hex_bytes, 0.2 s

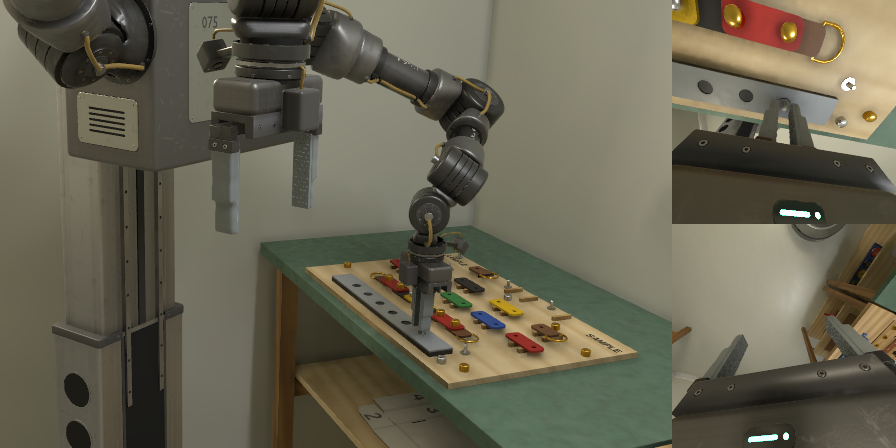R -56 203 787, 0 100 0, 52 0 85, 110. L 181 580 1466, 0 100 0, 41 0 -91, 15. Base. Camera 627, 1 27 96, 100 -5 0

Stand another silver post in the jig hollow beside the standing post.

8008008008008008000008698D06B3800800800DC2800800800
